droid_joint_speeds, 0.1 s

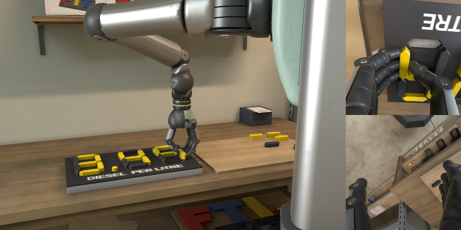R joints 128 36 -113 131 -70 24 93, 397 -144 276, 0 0 -100, 0 100 0, 126, tips 0 -75 145, 23 74 147, 0 74 147, -23 74 147. L joints 85 85 -109 121 -70 -13 69, 345 426 52, 0 0 -100, -57 82 0, 12, tips 0 16 145, 23 -13 147, 0 -13 146, -23 -13 147. Torso joints 785. Base. Camera -683 144 425, 93 28 -23, 29 -96 -1

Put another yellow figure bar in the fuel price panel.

[0.00, 0.00, 0.00, 0.00, 0.00, 0.00, 0.00, 0.00, 0.000, 0.000, 0.000, 0.000, 0.000, 0.000, 0.000, 0.000, 0.000, 0.000, 0.000, 0.000, -0.06, -0.01, -0.03, -0.02, 0.08, -0.04, -0.02, 1.00, 0.000, 0.000, 0.000, 0.000, 0.000, 0.000, 0.000, 0.000, 0.000, 0.000, 0.000, 0.000, 0.000, 0.000, 0.000, 0.00]
